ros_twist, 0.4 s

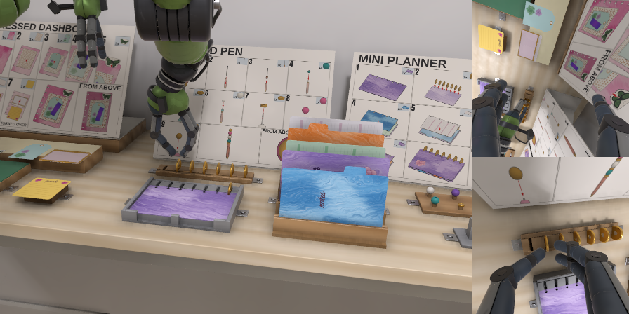R 600 -3 63, 10 -15 -98, 13 -98 16, 13, tips 0 -16 146, 12 14 147, -12 14 147. L 636 218 246, 0 -9 -100, 93 36 -3, 126, tips 0 75 145, 12 -74 147, -12 -74 147. Base. Camera -339 -434 434, 89 28 -35, 31 -95 3

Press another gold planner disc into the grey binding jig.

right_twist: {linear: {x: 0.000, y: 0.001, z: 0.000}, angular: {x: 0.00, y: 0.00, z: 0.00}}
right_gripper: {position: 0.013}
right_thumb: {thumb_x: 0.000, thumb_y: 0.000, thumb_z: 0.000}
right_index: {index_x: 0.000, index_y: 0.000, index_z: 0.000}
right_middle: {middle_x: 0.000, middle_y: 0.000, middle_z: 0.000}
left_twist: {linear: {x: -0.001, y: -0.001, z: 0.001}, angular: {x: 0.00, y: 0.00, z: 0.00}}
left_gripper: {position: 0.126}
left_thumb: {thumb_x: 0.000, thumb_y: 0.000, thumb_z: 0.000}
left_index: {index_x: 0.000, index_y: 0.000, index_z: 0.000}
left_middle: {middle_x: 0.000, middle_y: 0.000, middle_z: 0.000}
cmd_vel: {linear: {x: 0.000, y: 0.000}, angular: {z: 0.000}}
